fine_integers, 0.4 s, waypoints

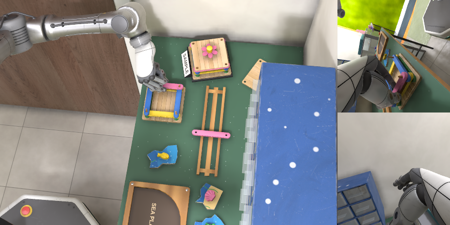R 580 -91 397, 53 58 -63, 81 -56 17, 104, tips 9 -10 133, 25 112 135, 7 113 135, -11 113 131. L 475 506 43, 57 -7 -82, 9 100 -2, 4, tips 16 -37 134, 17 -66 136, 7 -49 68, -11 -47 60. Base. Camera 649 -185 1348, -10 41 -90, 99 9 -7
57954,-9102,39692,-22673,-13089,-11973,10370,876,-994,13308,2489,11224,13492,652,11269,13534,-1138,11308,13134,47473,50625,4315,1106,25304,-570,424,1633,-3723,13442,1681,-6637,13566,670,-4897,6790,-1061,-4677,6032,0,0,0

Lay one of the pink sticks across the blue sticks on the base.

57960,-9095,39691,-22675,-13087,-11963,10370,877,-993,13308,2491,11222,13493,654,11266,13535,-1140,11305,13136,47468,50626,4285,1112,25307,-574,764,1614,-3407,13446,1673,-6911,13521,664,-4907,6793,-1060,-4685,6034,-2,-4,-4
